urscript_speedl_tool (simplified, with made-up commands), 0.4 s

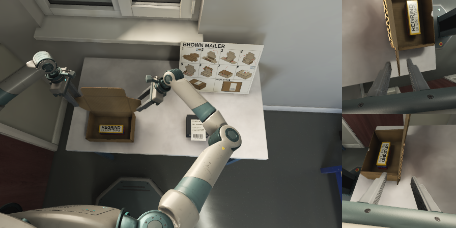R -152 1013 413, -64 75 -16, 2 22 98, 62. L -464 996 422, 13 97 -22, -1 -22 -98, 40. Base. Camera 1969, 0 94 33, 100 0 0

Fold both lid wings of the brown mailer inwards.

right: speedl(in_tool([-0.017, 0.054, -0.029, 0.01, 0.00, 0.00]), a=5)
right: rq_move(132)
left: speedl(in_tool([0.034, -0.053, -0.007, 0.00, 0.00, 0.00]), a=5)
left: rq_move(175)
set_base([-0.055, 0.030, 0.000])
